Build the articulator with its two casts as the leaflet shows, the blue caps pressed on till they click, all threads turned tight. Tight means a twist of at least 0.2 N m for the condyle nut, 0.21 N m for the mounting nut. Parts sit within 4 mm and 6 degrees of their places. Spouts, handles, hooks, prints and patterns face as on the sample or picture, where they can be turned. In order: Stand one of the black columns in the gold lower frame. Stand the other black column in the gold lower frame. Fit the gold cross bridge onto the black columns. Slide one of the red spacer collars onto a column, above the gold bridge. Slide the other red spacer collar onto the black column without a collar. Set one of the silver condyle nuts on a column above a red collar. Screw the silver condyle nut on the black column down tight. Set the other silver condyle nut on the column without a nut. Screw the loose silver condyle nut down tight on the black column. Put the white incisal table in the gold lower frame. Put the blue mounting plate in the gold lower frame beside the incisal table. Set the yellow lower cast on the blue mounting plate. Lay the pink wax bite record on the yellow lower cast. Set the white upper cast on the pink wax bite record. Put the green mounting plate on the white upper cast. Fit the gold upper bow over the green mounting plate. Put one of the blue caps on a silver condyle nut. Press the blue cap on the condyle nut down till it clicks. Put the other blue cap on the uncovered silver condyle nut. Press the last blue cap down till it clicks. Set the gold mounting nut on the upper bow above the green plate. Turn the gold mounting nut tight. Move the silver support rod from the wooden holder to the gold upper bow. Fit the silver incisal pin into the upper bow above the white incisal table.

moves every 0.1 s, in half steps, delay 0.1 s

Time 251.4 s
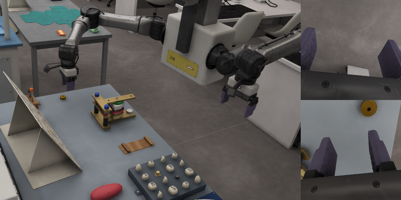C531 R422718616501600499446501584049e437651693 L597653503500600500432500574094e663590548

R473550525500498502500
R490532510
hold
hold
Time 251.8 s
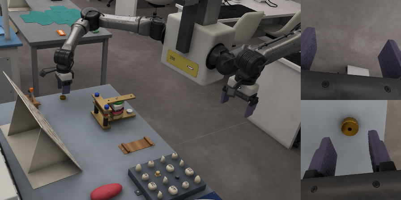C531 R418725619500600499445500584049e438653695 L597653503500600500432500574094e663590548

hold
R496524496
R494546494
R496552494
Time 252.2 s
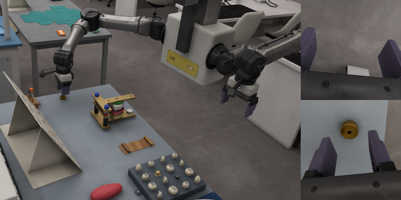C531 R417728619500600500445500584049e438654694 L597653503500600500432500574094e663590548

R498540498
R498522500
R500508500
hold
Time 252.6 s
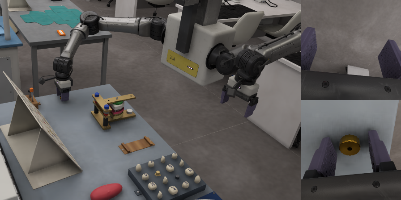C531 R417735619500600500446500584049e438658692 L597653503500600500432500574094e663590548

R500500500500500500460
R500500500500500500460
R500500500500502500460
hold
R500500500500500500460
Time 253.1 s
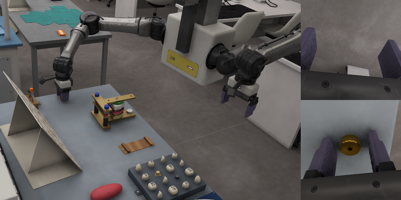C531 R417735619500600500446500584044e438658692 L597653503500600500432500574094e663590548

R500500500500500500465
hold
hold
hold
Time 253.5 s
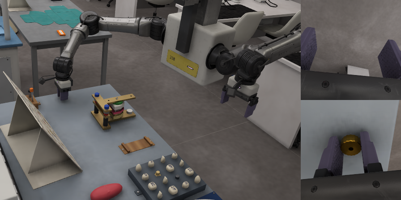C531 R417735618500600500446500584029e438658692 L597653503500600500432500574094e663590548

hold
R502472500500498500500
R508442496500496500500
R526418487500494500500
R546412481500494500500e500458504 Le500500500
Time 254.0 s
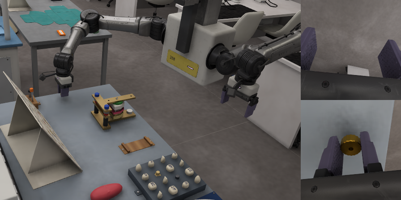C531 R418728618499600499445500583029e438656693 L597653503500600500432500574094e663590548

R567418470500492500500e500456496
R579430464500492498500
R587442462502492498500
R591448460502492500500
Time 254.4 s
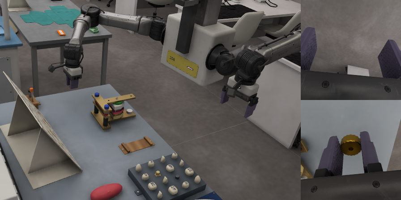C531 R432712612500600499440500580029e437648692 L597653503500600500432500574094e663591548

R597456458500492500500
R599462458500492498500
R599468458500492498500e503478440
R601472456500492500500e504476434
